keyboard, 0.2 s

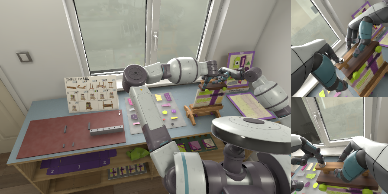R 509 744 1027, -71 70 -1, -8 -8 99, 8, tips 24 38 152, 25 78 154, 9 56 79. L 425 726 982, 3 99 17, -20 17 -96, 46, tips 21 -11 153, 20 -101 155, 9 -54 93. Base. Camera 1112, 1 67 75, 100 -2 0

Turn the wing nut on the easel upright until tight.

R> x8 L> d9 r2 w1 z3 index 1 -2 0
